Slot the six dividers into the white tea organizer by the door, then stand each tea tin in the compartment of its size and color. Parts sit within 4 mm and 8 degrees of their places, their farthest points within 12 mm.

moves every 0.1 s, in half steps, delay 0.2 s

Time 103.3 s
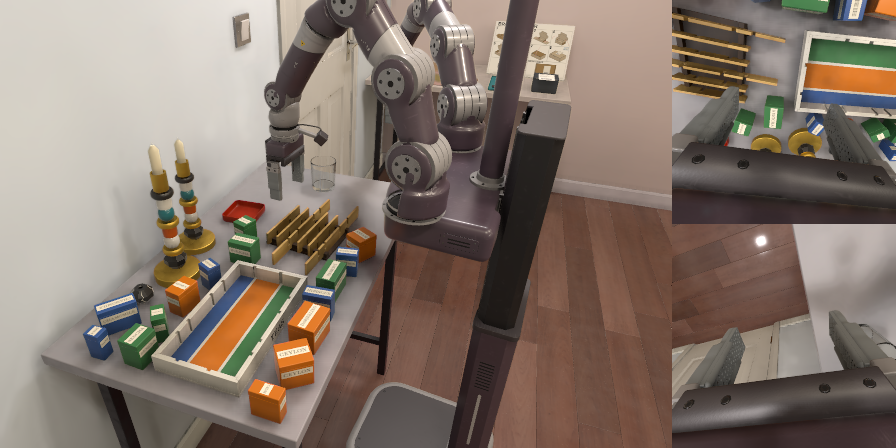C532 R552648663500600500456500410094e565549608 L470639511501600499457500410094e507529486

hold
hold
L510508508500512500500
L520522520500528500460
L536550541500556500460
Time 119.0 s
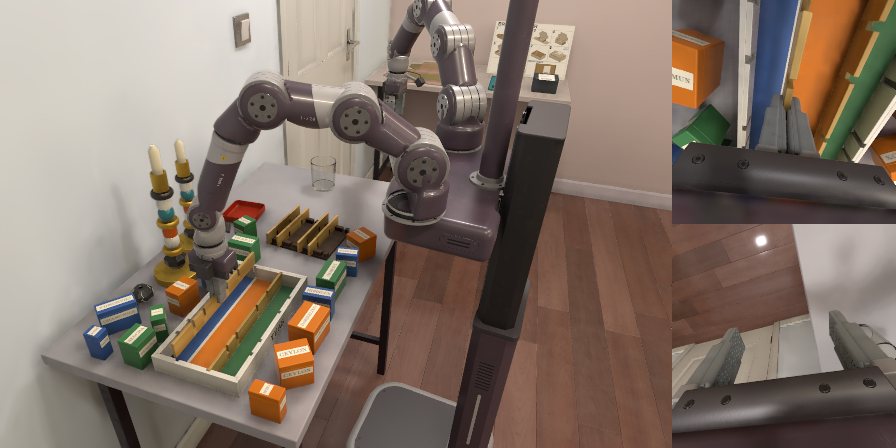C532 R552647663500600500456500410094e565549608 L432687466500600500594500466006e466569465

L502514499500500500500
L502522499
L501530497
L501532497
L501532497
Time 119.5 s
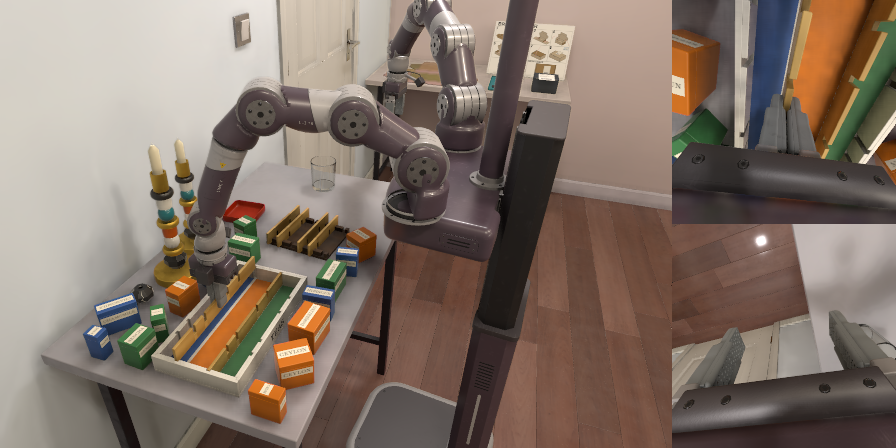C532 R552647663500600500456500410094e565549608 L432692466501600500594499466006e465574465

L502530499
L502526499
L502516499
hold
hold
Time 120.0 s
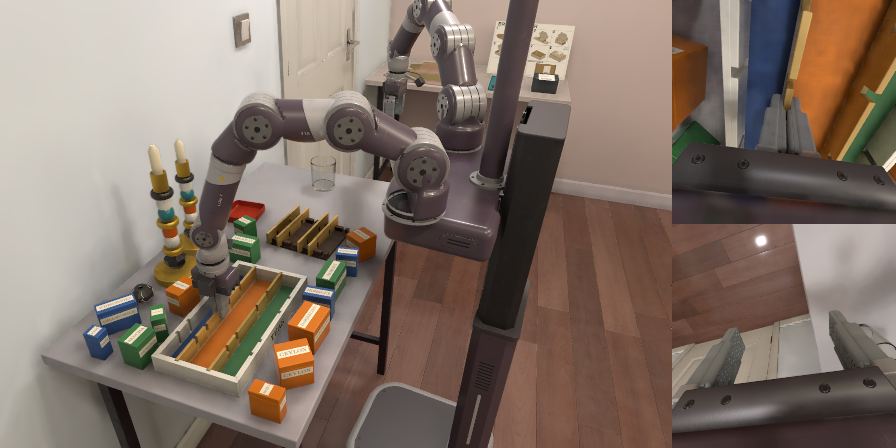C532 R552647663500600500456500410094e565549608 L432698466501600500594499466006e463579465

hold
L501506497
L501502497
hold
L501502497500500500511
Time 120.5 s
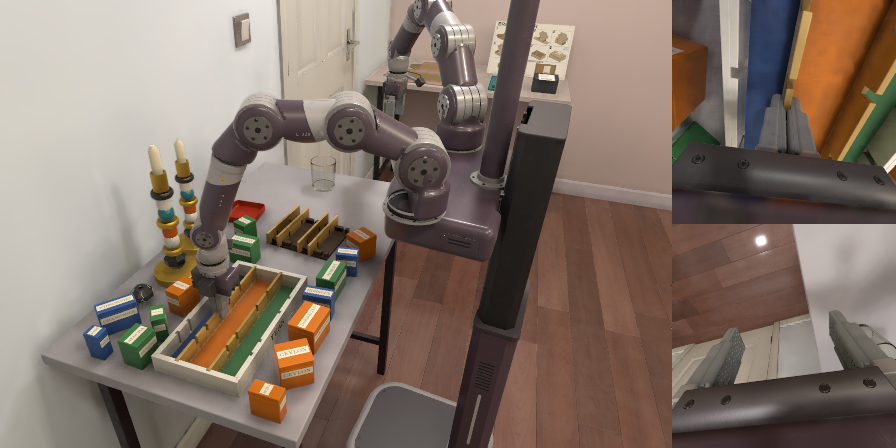C532 R552647663500600500456500410094e565549608 L432698466501600500594499466006e463579465

hold
hold
hold
L502494499
L502482499
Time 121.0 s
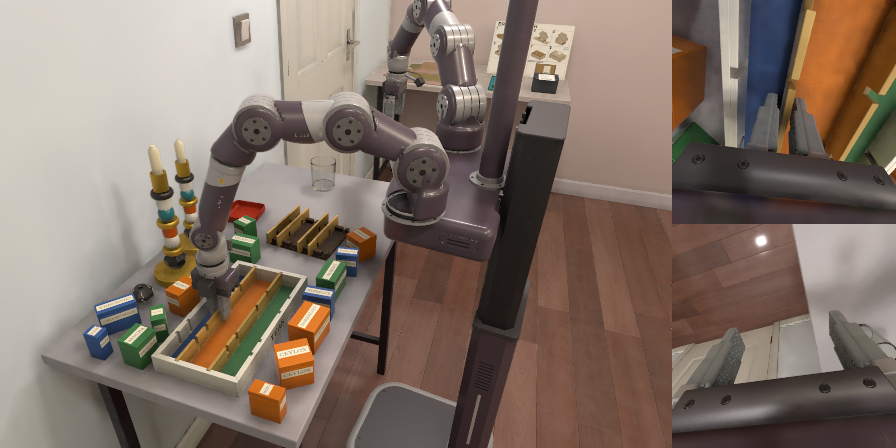C532 R552647663500600500456500410094e565549608 L432699465501600500594499466017e463580465

L503464501
L505438504
L510414512
L524402537
L541398564502502499500
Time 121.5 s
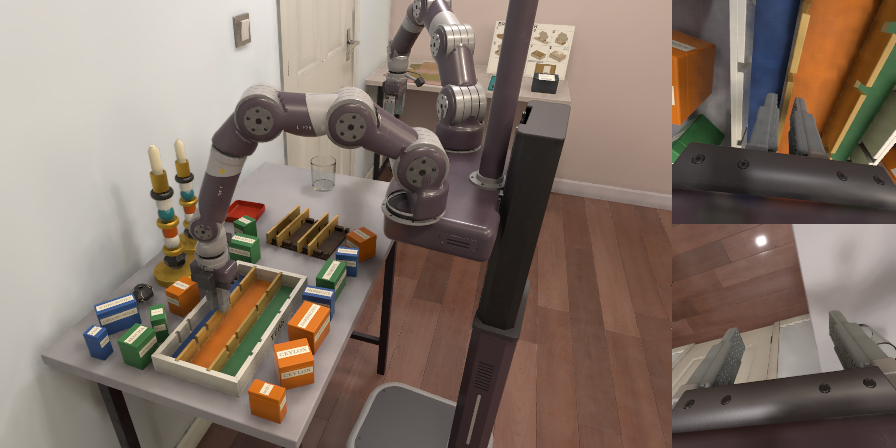C532 R552647663500600500456500410094e565549608 L432689466501600500594500466017e467569466

L555400589501504497500
L562406600501504497500
L565432605501504497500
L564460604502504499500
L564482604502504499500
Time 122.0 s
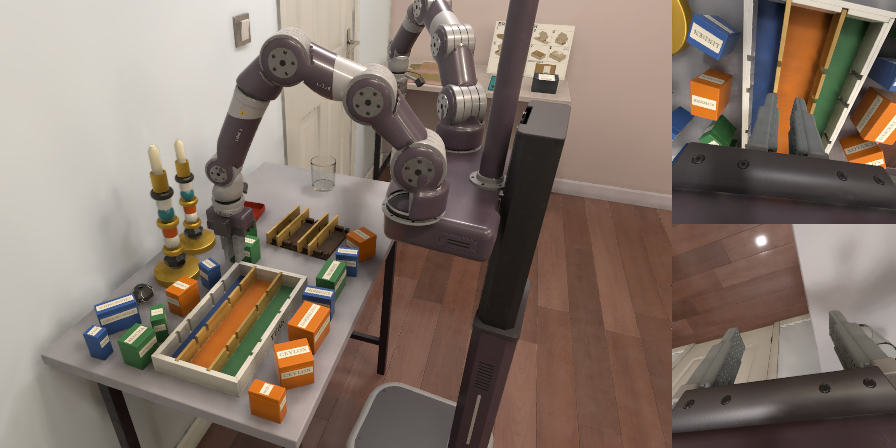C532 R552647663500600500456500410094e565549608 L444665486501600500593499464017e482548479

L564494604502504499500
L564500604
L565502605502504499500
L565510605502504499500
L565526605502504499500
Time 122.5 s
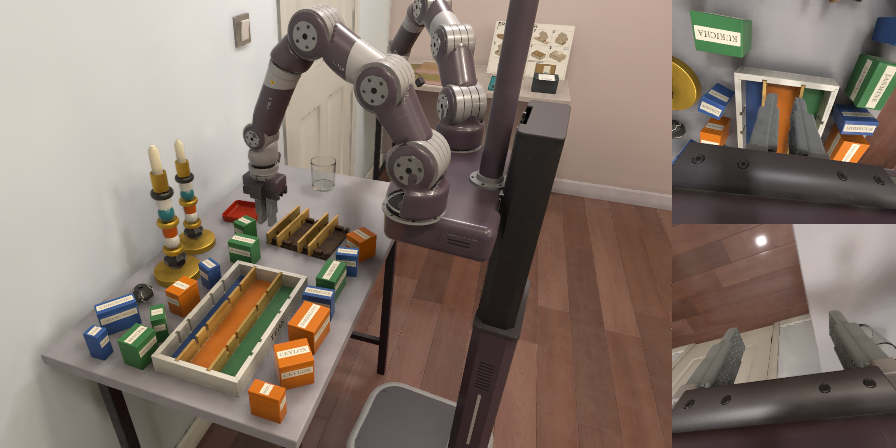C532 R552647663500600500456500410094e565549608 L460661513500600499592499461017e492545496

L565556605502504499500
L564582604502504499500
L562594600503504498500
L556594590
L541574564503502501500
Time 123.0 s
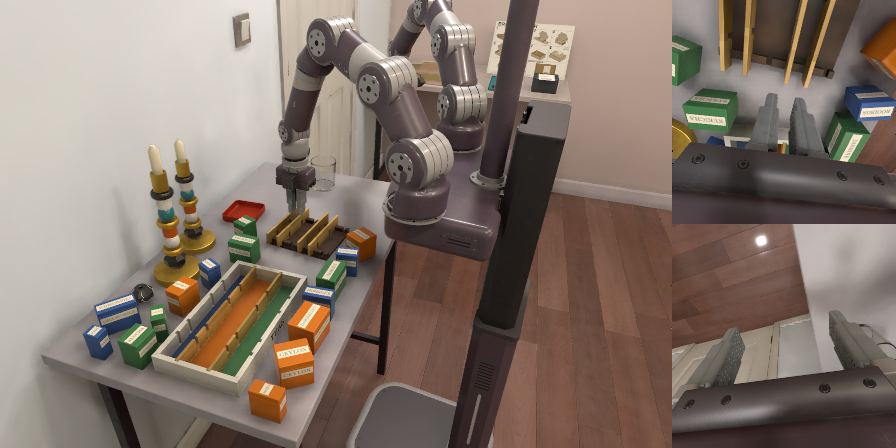C532 R552647663500600500456500410094e565549608 L476675541500600498590499457017e498559517

L525550536503502501500
L512524516
hold
hold
hold
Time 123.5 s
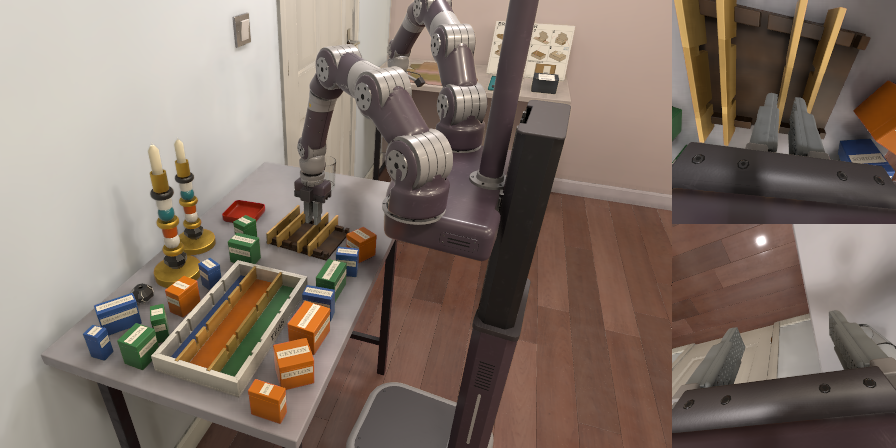C532 R552647663500600500456500410094e565549608 L484689553501600499590499456017e501570526

L501520497
L501538497
L501542497
L501532497
L501520497
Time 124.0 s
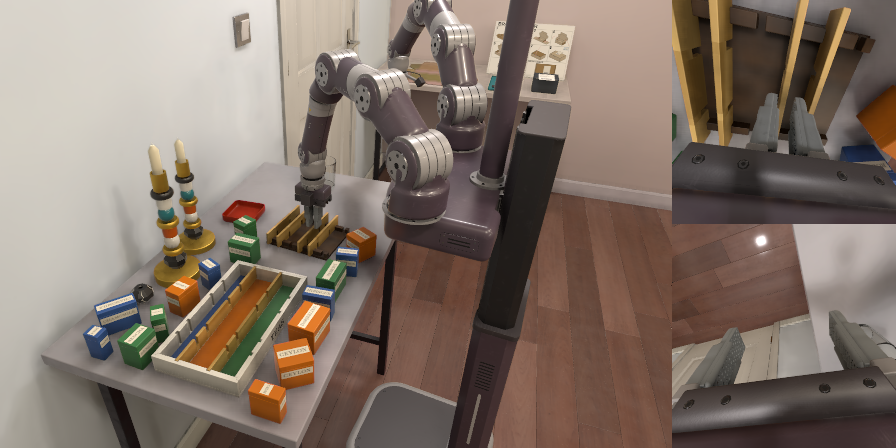C532 R552647663500600500456500410094e565549608 L484694553501600499590499456017e500575527

hold
hold
L501496497500500500483
L501498497
hold
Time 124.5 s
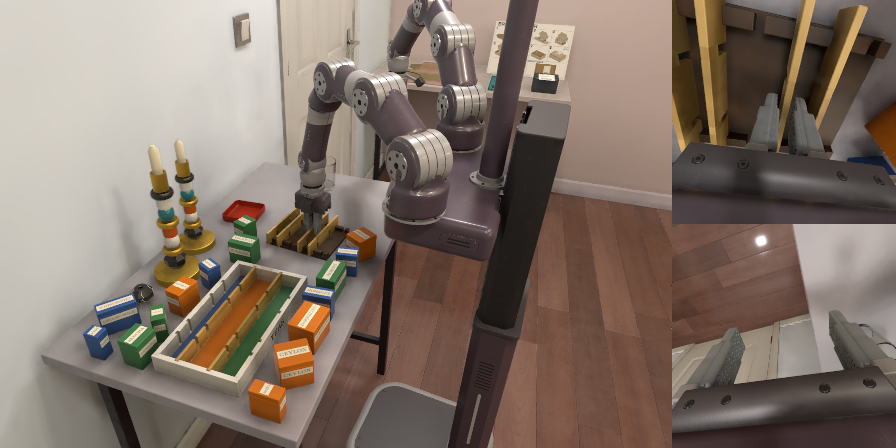C532 R552647663500600500456500410094e565549608 L484698553501600499590499456017e499577528

hold
hold
hold
L502484496
L501466494500502500500
L494444483500510500500
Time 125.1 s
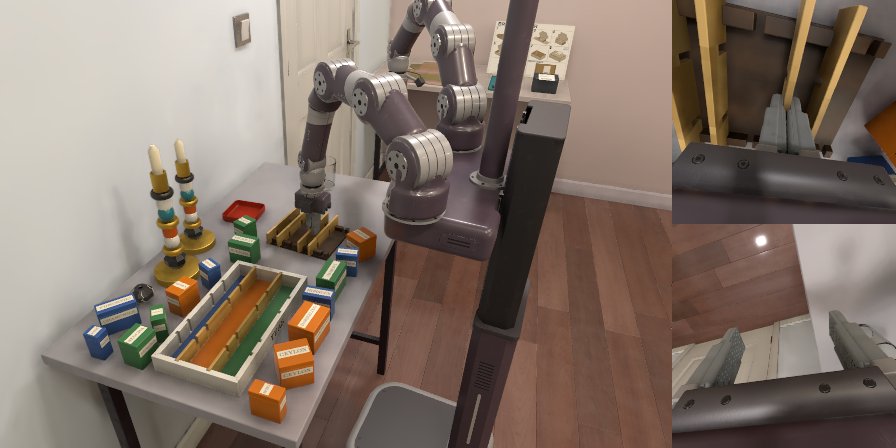C532 R552647663500600500456500410094e565549608 L484697553501600499590499456006e499576527

L484430465500520500500
L472444435500536500500
L458468408500550500500
L451486394500560500500
L449494390498562501500
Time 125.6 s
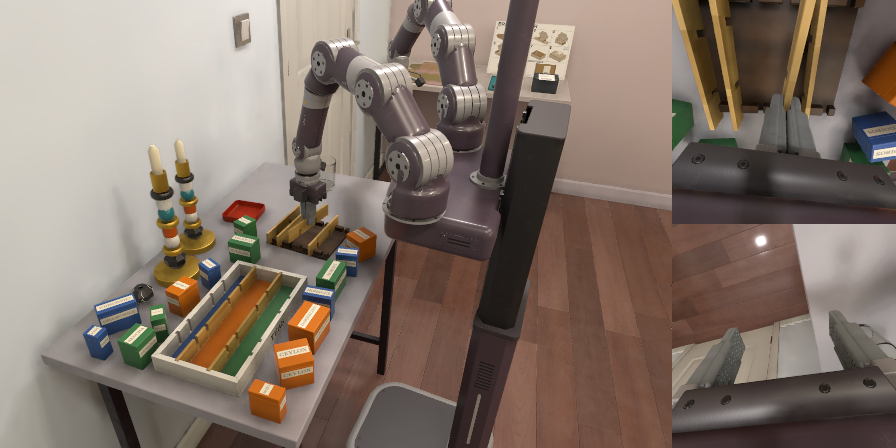C532 R552647663500600500456500410094e565549608 L478684541501600500576500435006e496563518

L450500389498562501500
Re499504503 L450500389498564501500e447492439
L450498389498564501500
L450500389498564501500
L449500388498564501500
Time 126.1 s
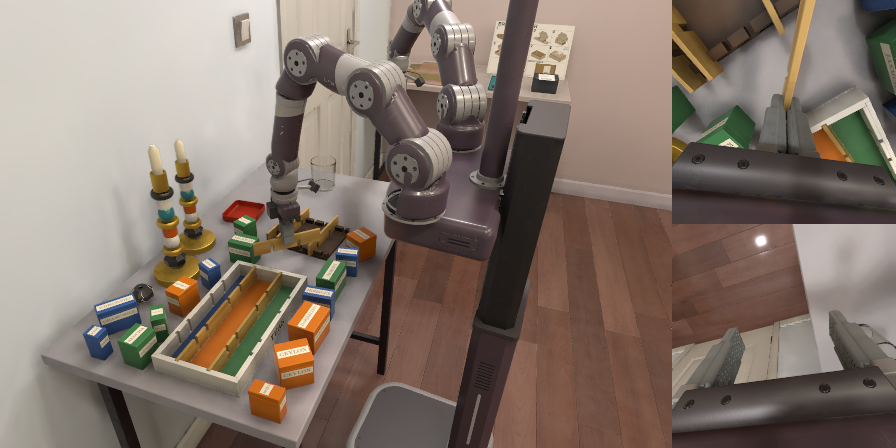C532 R552647663500600500456500410094e565549608 L465683514501600501529500404006e483560501

L449500390498562501500
L452500395498560501500
L457502404498554501500
L469512430498538501500
L483520459498522501500
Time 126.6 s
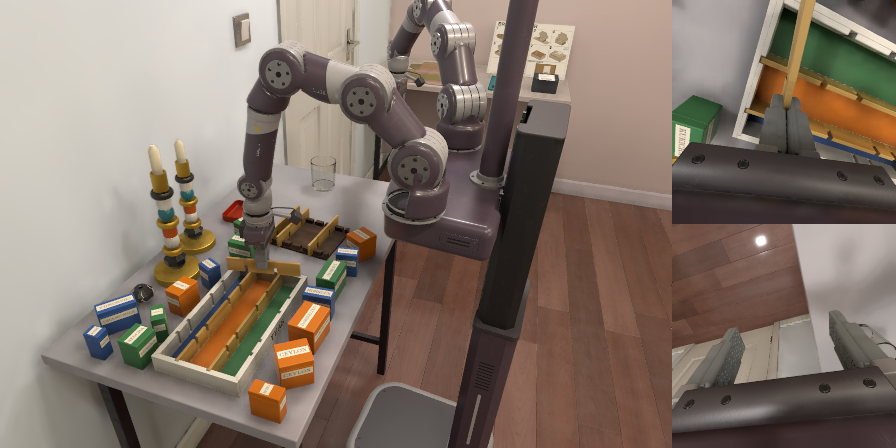C532 R552647663500600500456500410094e565549608 L452684487501600501476501403006e474560481

L494514483498510501500
L498504494
hold
hold
L502506499
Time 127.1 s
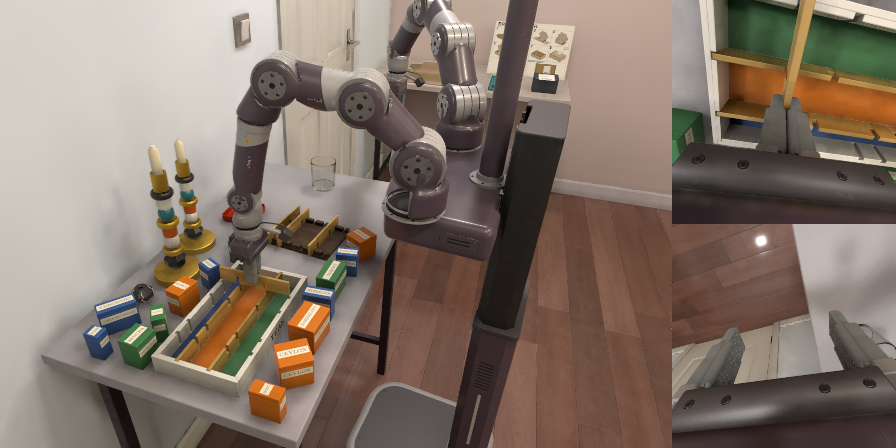C532 R552647663500600500456500410094e565549608 L450686482501600500466500406006e472563478

L502512499
L502514499
L499514498
L501522497
L501530497
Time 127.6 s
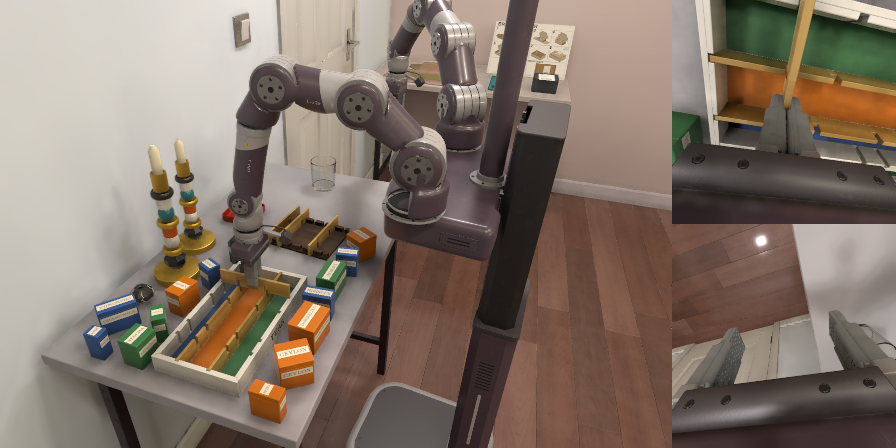C532 R552647663500600500456500410094e565549608 L450689483501600500466500406006e471566478

L501534497
L501532497
L501530497
L501526497
L502516499
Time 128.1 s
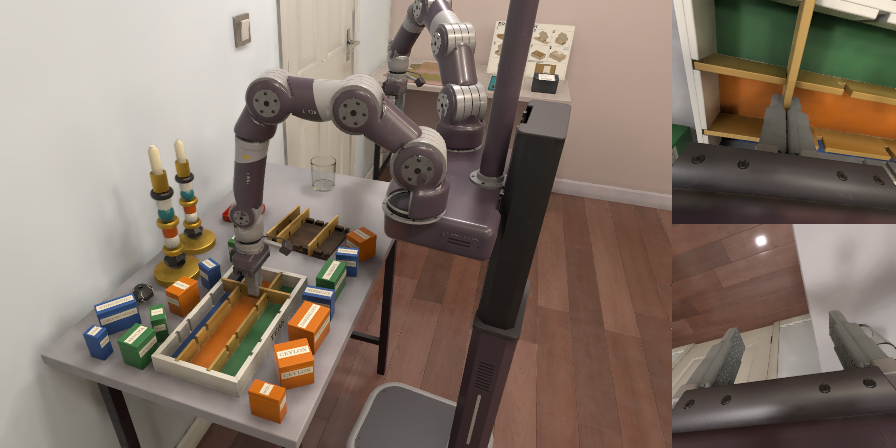C532 R552647663500600500456500410094e565549608 L450697483501600500466500406006e468573478

hold
hold
hold
L501506497
L501502497
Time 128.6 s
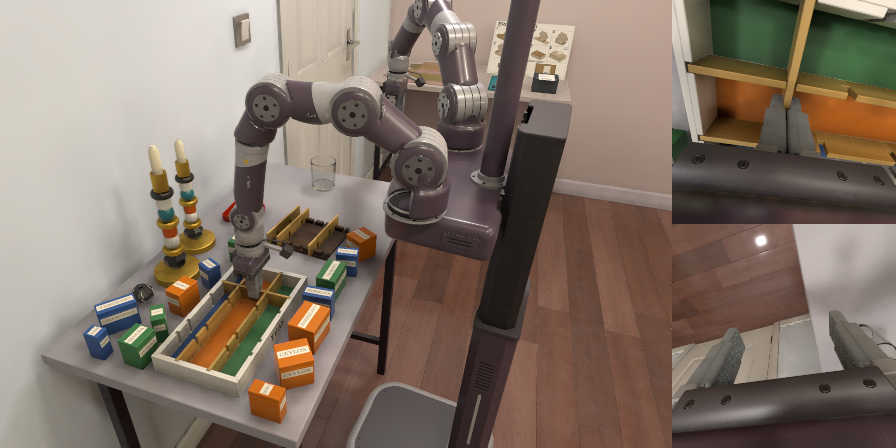C532 R552647663500600500456500410094e565549608 L450698483501600500466500406006e468574479

hold
L501502497500500500511
hold
hold
hold
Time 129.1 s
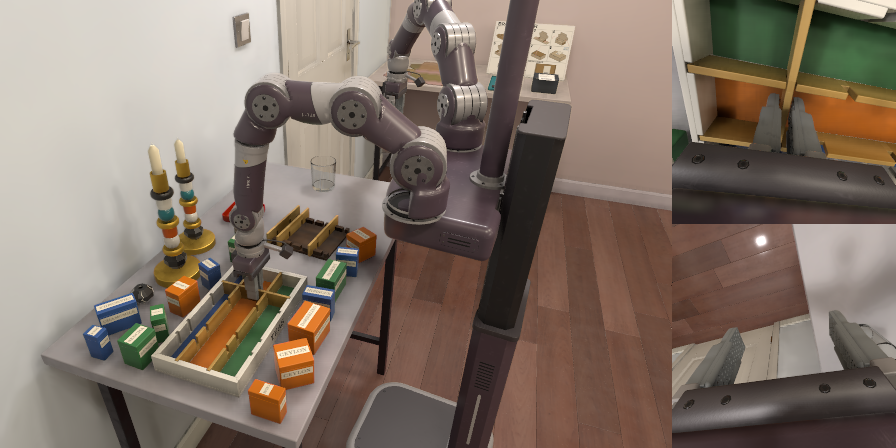C532 R552647663500600500456500410094e565549608 L450699482501600500466500406017e468574479

L502494499
L503480498
L502462499
L502434503500504500500
L504412514500510500500
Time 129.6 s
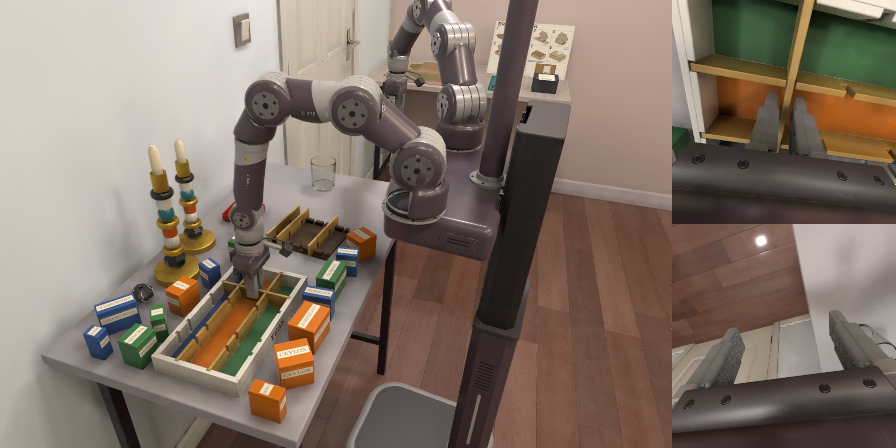C532 R552647663500600500456500410094e565549608 L450695482501600500466500406017e469571478

L512418545500528500500
L521438577500548500500
L527466604500566500500
L529486619502574499500
L531498625501578497500
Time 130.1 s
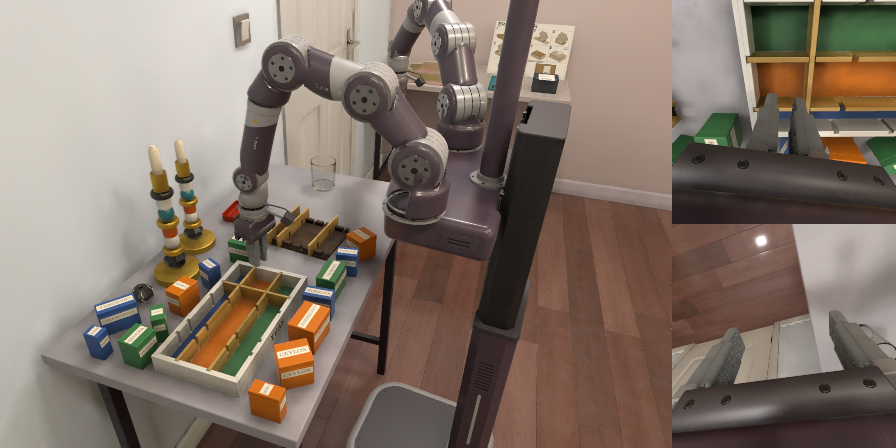C532 R552647663500600500456500410094e565549608 L453678497500600499438499421017e479556488

L532500624502578499500
L534500623502578499500
L534500623502576499500
L531500625502578499500
L531504625502578499500
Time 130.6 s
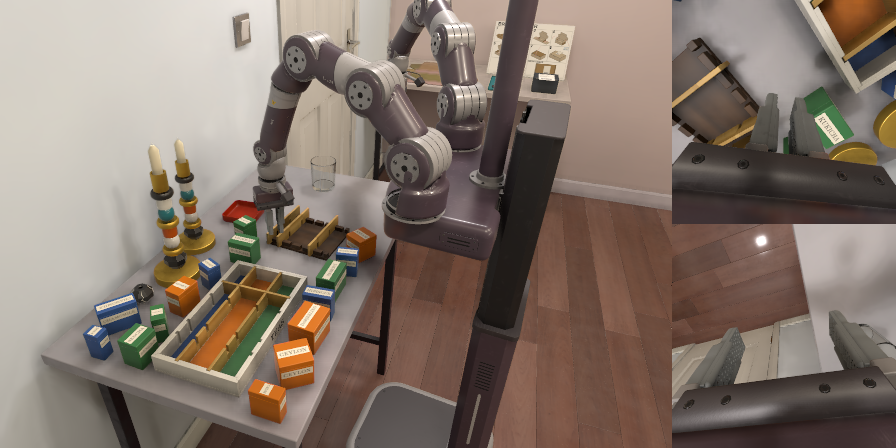C532 R552647663500600500456500410094e565549608 L461678530501600499402500479017e487559508

L530526621502576499500
L528548610503570501500
L522554579503550501500
L514544544503530501500
L506526517
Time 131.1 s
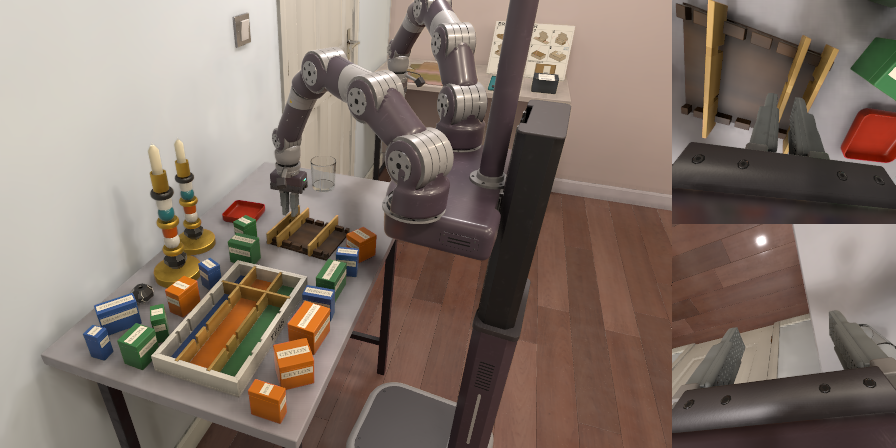C532 R552647663500600500456500410094e565549608 L468685558501600498408501538017e494574524

hold
L502500499502502499500
hold
hold
L501520497
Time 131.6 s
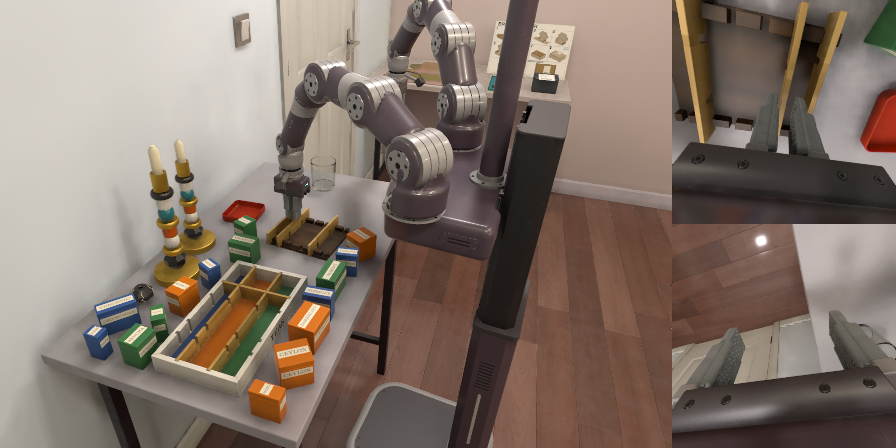C532 R552647663500600500456500410094e565549608 L469689561501600499410501545017e494577526

L501540497
L501544497
L501532497
L501516497
hold
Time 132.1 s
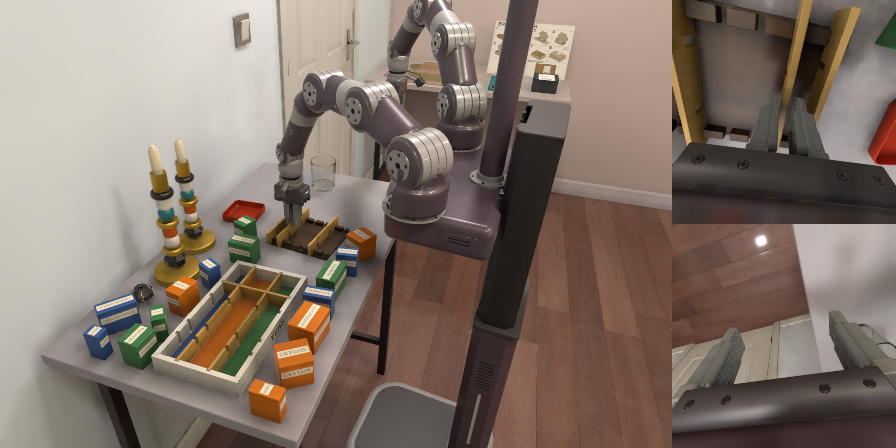C532 R552647663500600500456500410094e565549608 L468697561501600499410502544017e493584527

hold
L502498496501500502483
hold
hold
hold
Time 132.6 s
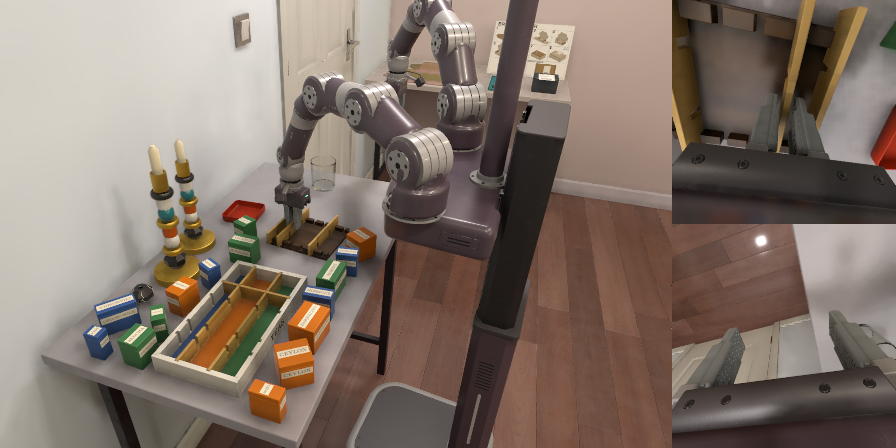C532 R552647663500600500456500410094e565549608 L469698561500600499410501544006e493585527

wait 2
L502482499
L500464496500498500500
L497436481500492500500
L491420460500482500500
L485430429499464498500
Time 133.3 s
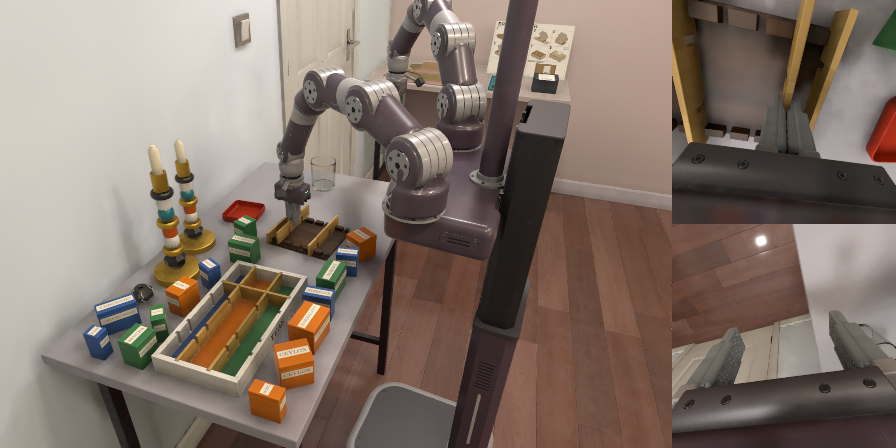C532 R552647663500600500456500410094e565549608 L468691560500600500409500542006e493578525

L478454400499448498500
L470476384499440498500
L470492379499438498500
L470500376499438498500
L470500376498438501500
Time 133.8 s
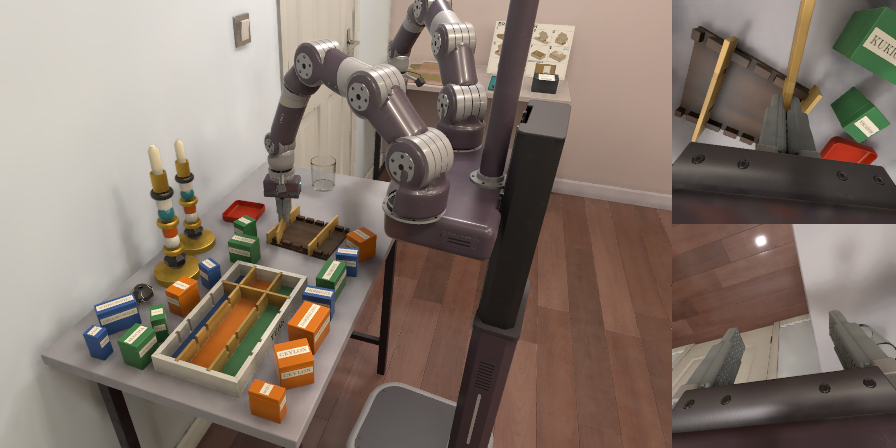C532 R552647663500600500456500410094e565549608 L462680536501600500400501500006e488563511

L470500376498436501500
L472500375498436501500
L472500375497436499500
L470500376497436499500
L469500375498436501500
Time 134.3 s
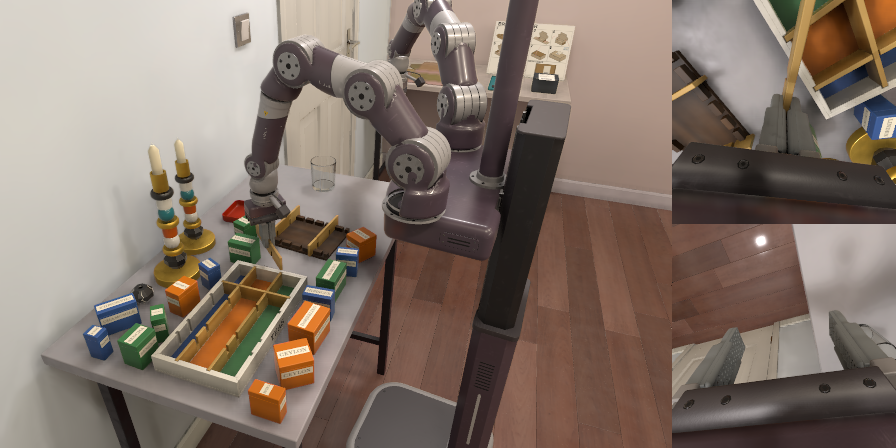C532 R552647663500600500456500410094e565549608 L454680505501600501416501446006e479559492

L470502376498436501500
L474508381499438498500
L475518395499446498500
L482528424498460501500
L489532453498476501500
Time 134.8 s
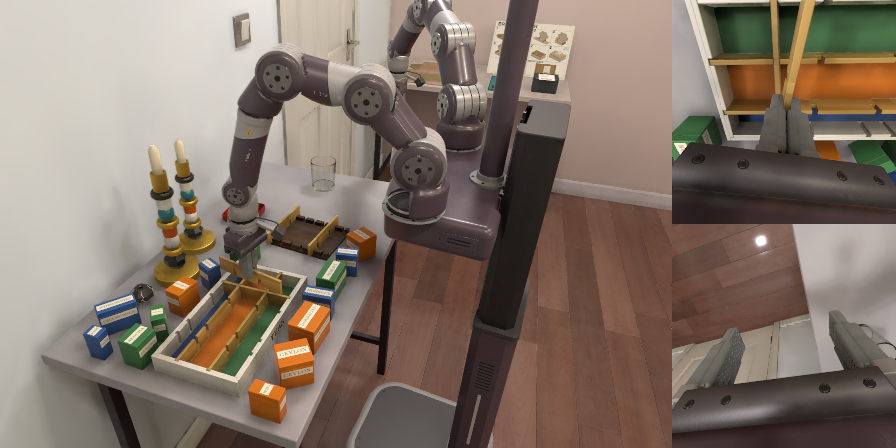C532 R552647663500600500456500410094e565549608 L447682476502600501456502410006e473560472

L498522478
hold
hold
hold
L501504497
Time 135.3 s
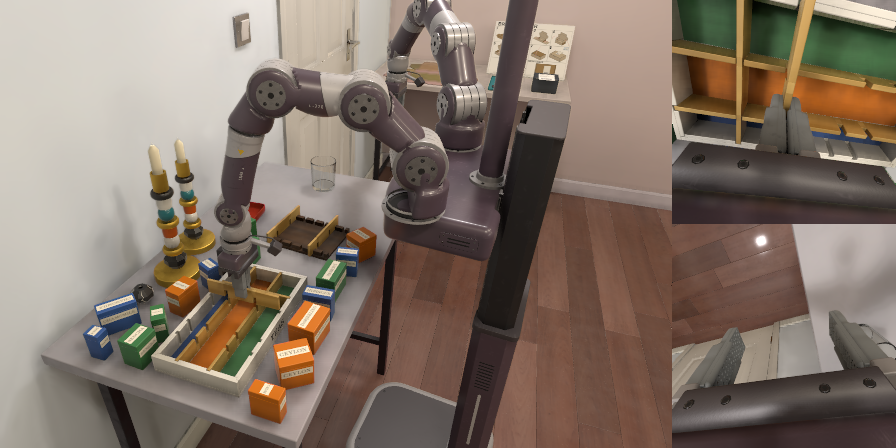C532 R552647663500600500456500410094e565549608 L445687470501600500466501406006e471564468

L501512497
L501516497
L501516497
Re500502500 L502522499e485516503
L502528499
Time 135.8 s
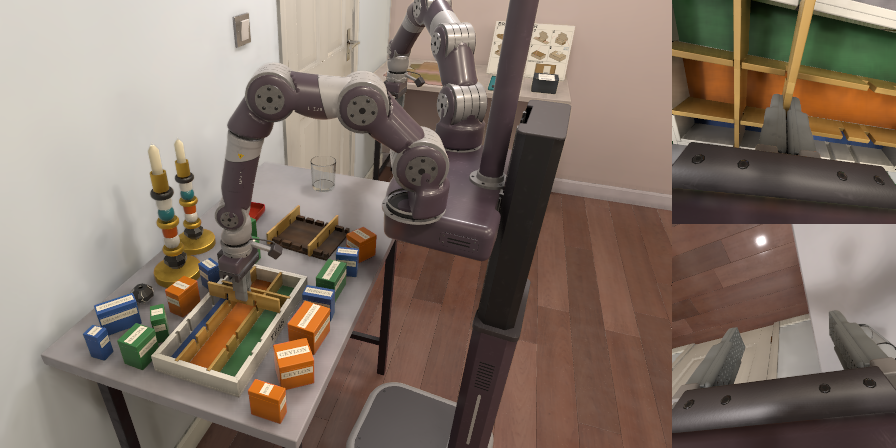C532 R552647663500600500456500410094e565549608 L445690470501600500465501406006e470567468

L502532499
L501532497
L501530497
L502526499
L502516499
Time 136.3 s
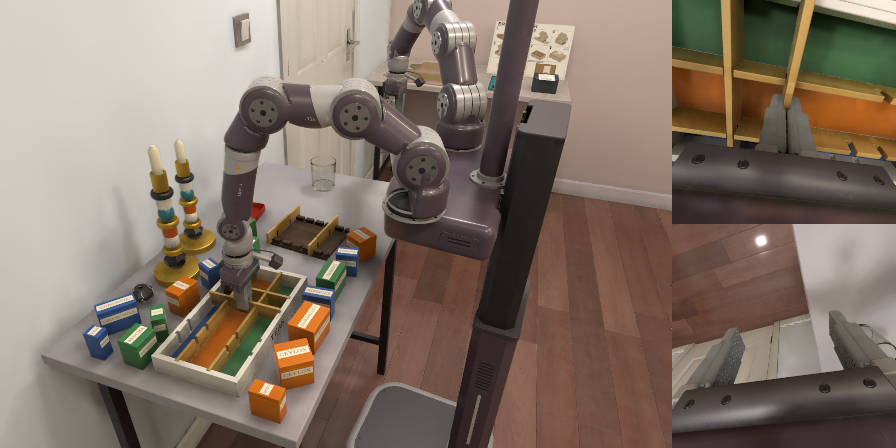C532 R552647663500600500456500410094e565549608 L445697470501600500465501406006e466574468

hold
hold
hold
L502506499
L501502497
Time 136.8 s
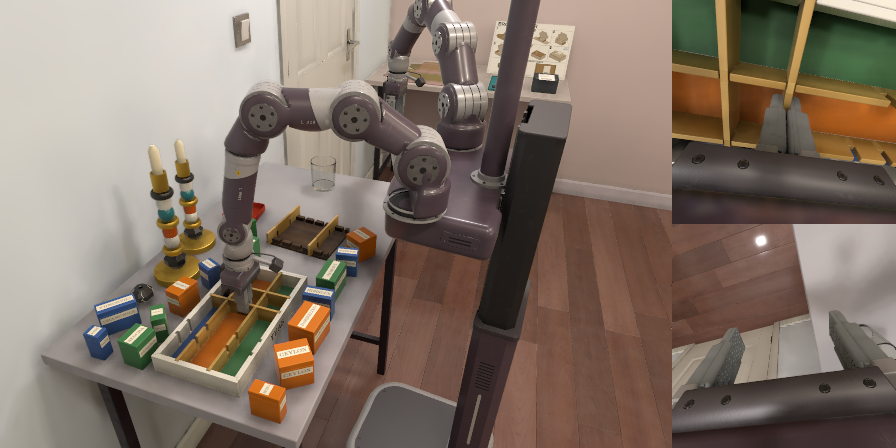C532 R552647663500600500456500410094e565549608 L445698470501600500465500406006e466575468

hold
L501502497500498500511
hold
hold
L502498499
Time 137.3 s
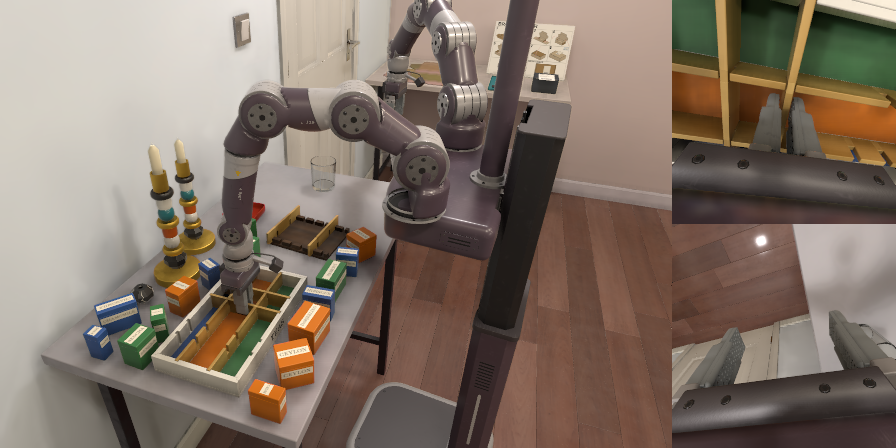C532 R552647663500600500456500410094e565549608 L445699470501600500466501406017e466575468

L502494499
L502482499
L502464499
L505436504500498500500
L511412514500492500500
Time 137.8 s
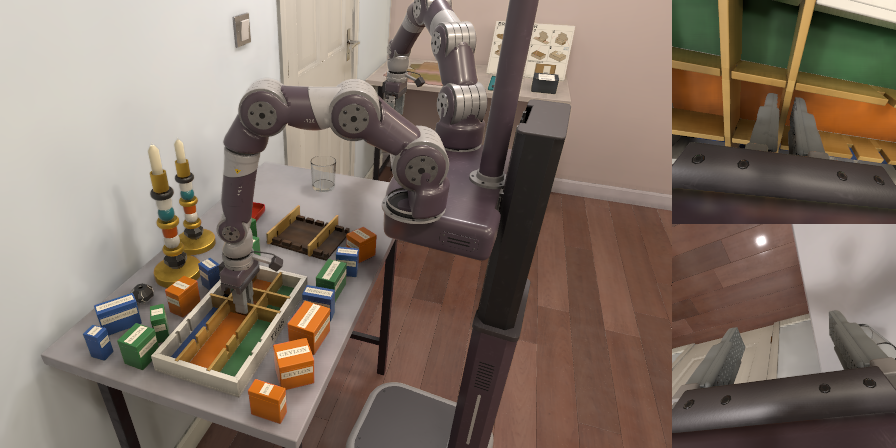C532 R552647663500600500456500410094e565549608 L445695470501600500466500406017e467572468

L527398542500478500500
L543396570500464500500
L557400592502452499500
L562410603502444499500
L565436608501442497500
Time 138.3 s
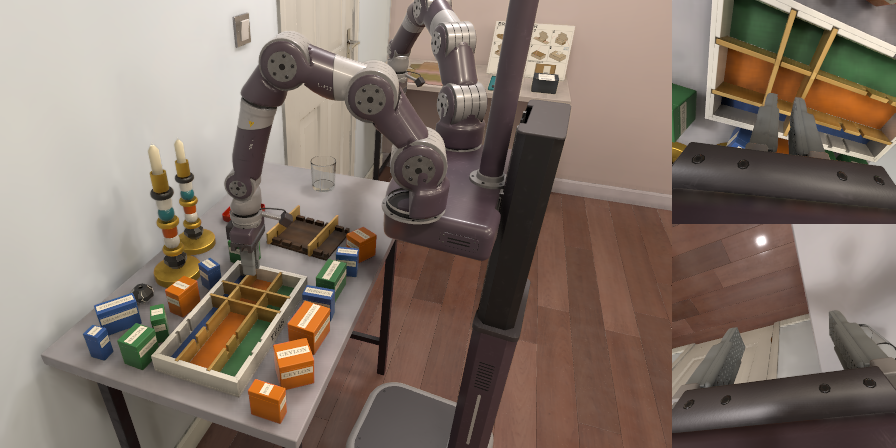C532 R552647663500600500456500410094e565549608 L453670483500600500489500401017e481549477

L565466608501442497500
L565486608502444499500
L565498608503444498500
L566510607503442498500
L566524607503442498500
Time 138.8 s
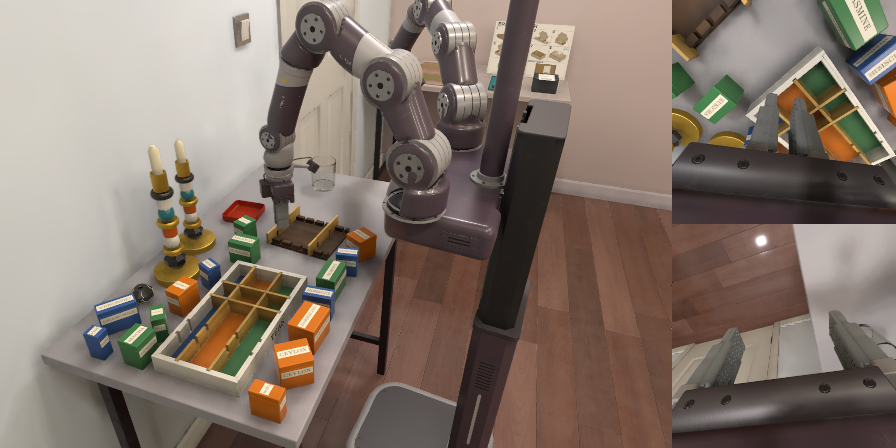C532 R552647663500600500456500410094e565549608 L469661511500600499540499408017e495542494

L565552608502442499500
L565580608502442499500
L562596603502444499500
L558596594504450500500
L543576567504464500500
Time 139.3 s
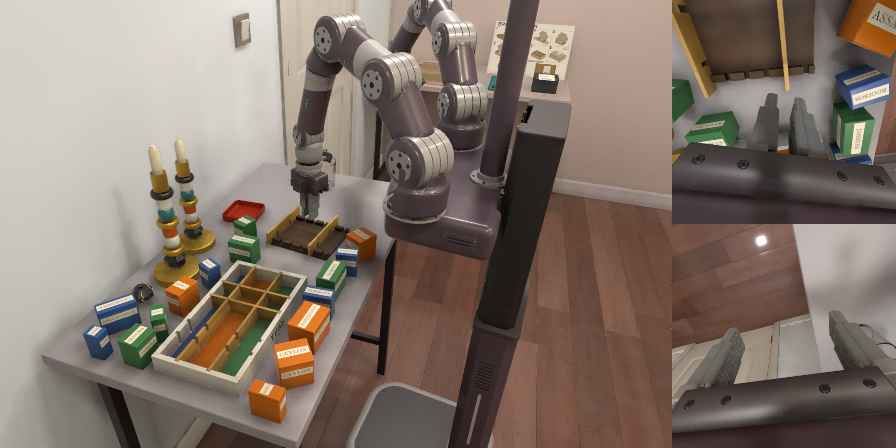C532 R552647663500600500456500410094e565549608 L485677539500600498580498440017e501556517

L527550538504478500500
L512524516503490501500
hold
hold
hold
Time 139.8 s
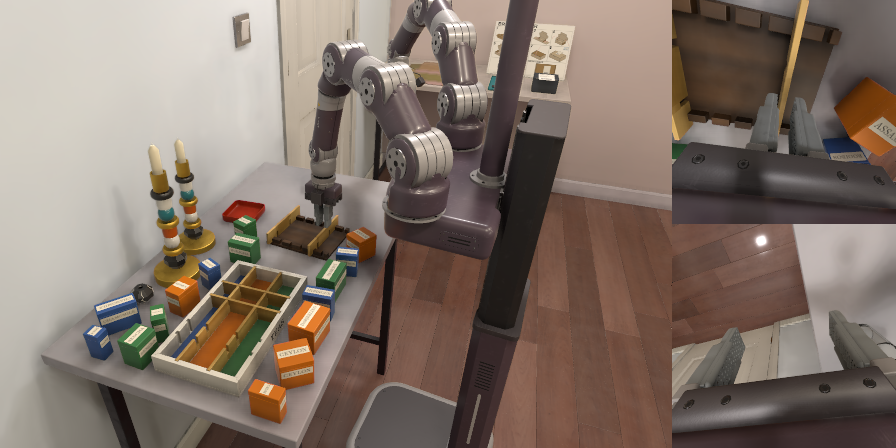C532 R552647663500600500456500410094e565549608 L491689549500600499590499456017e504567526

L502520499
L502540499
L501542497
L501532497
L501518497
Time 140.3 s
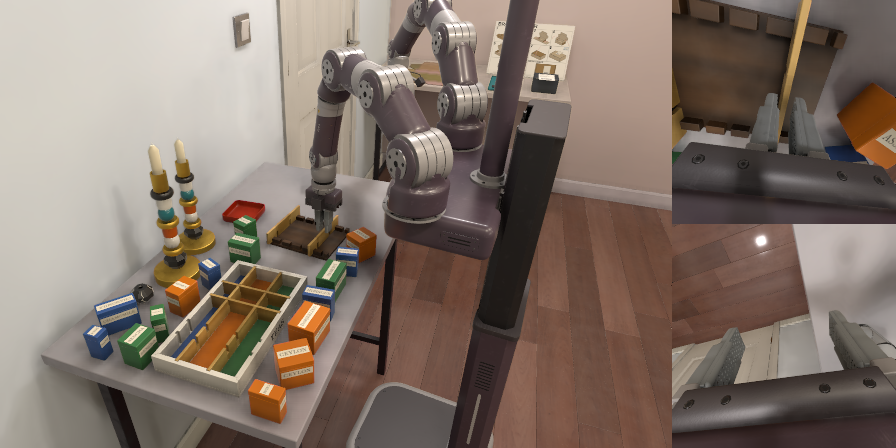C532 R552647663500600500456500410094e565549608 L491695550501600499590499456017e503573528

hold
hold
L501496497503500501483
hold
L501498497500500500500
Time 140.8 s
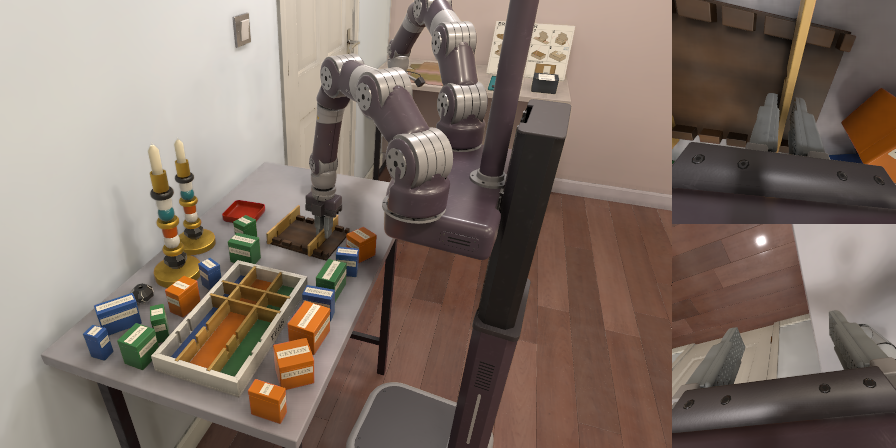C532 R552647663500600500456500410094e565549608 L491698549500600499590499456006e503575528

hold
hold
hold
L501480497
L500458496500502500500
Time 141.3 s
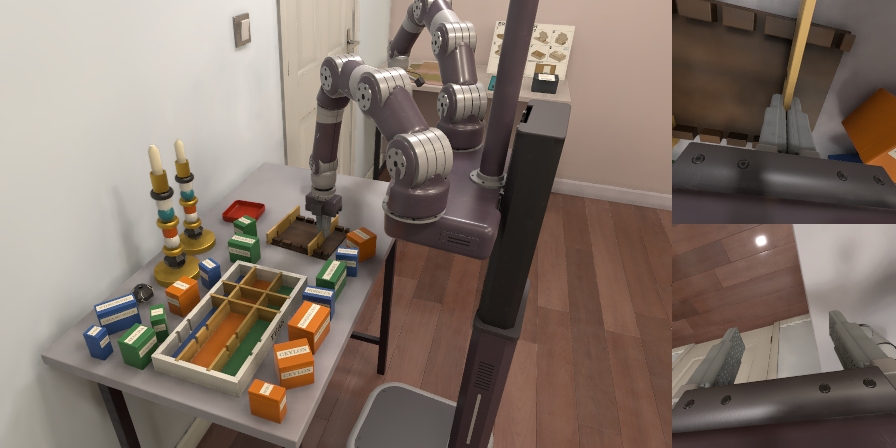C532 R552647663500600500456500410094e565549608 L491698549500600499590499456006e503575528

L493430481500506500500
L482410461500514500500
L466410429500528500500
L451430401499538498500
L441462386497544499500
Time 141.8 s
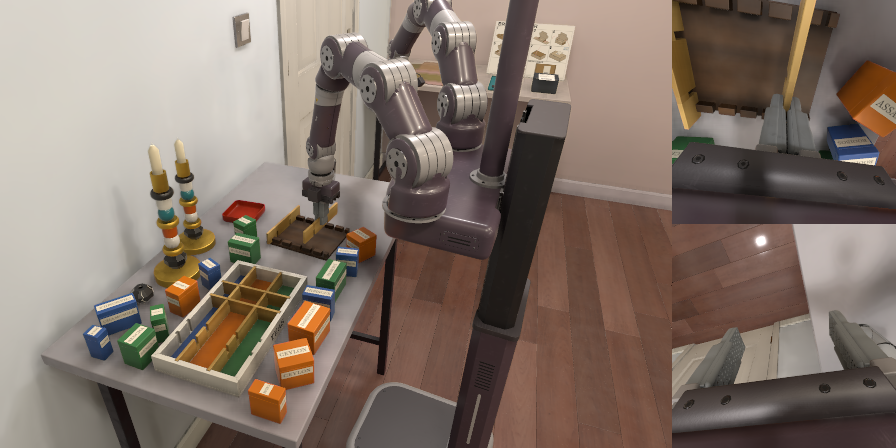C532 R552647663500600500456500410094e565549608 L487680542500600501584500446006e502558519

L438486381497548499500
L438498378498548501500
L439500380498548501500
L441500379497548502500
L439498380498548501500
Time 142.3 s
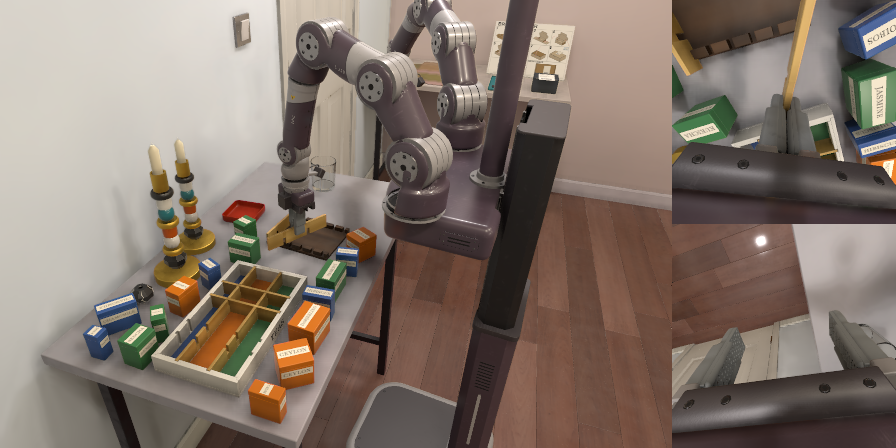C532 R552647663500600500456500410094e565549608 L472675513501600501556500417006e490552499

L438500378498548501500
L438500378498548501500
L437500379498548501500
L438500378498548501500
L438500378497548502500
